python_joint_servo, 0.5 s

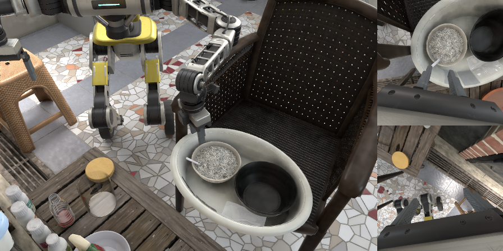R joints 93 70 -75 119 -80 105 -129, 362 -293 749, 0 0 -100, 0 -100 0, 110. L joints 84 38 -85 71 80 -94 -33, 546 275 630, -1 12 -99, 91 40 4, 40. Torso joints 111. Camera 1178 199 1311, -70 5 -71, 8 100 0
right.servo_j([1.629, 1.215, -1.302, 2.070, -1.393, 1.840, -2.260])
right.gripper.move(0.110)
left.servo_j([1.467, 0.665, -1.485, 1.245, 1.389, -1.640, -0.577])
left.gripper.move(0.040)
torso.move(0.111)

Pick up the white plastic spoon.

right.servo_j([1.628, 1.229, -1.300, 2.073, -1.393, 1.845, -2.271])
left.servo_j([1.408, 0.626, -1.527, 1.277, 1.324, -1.564, -0.863])
left.gripper.move(0.034)
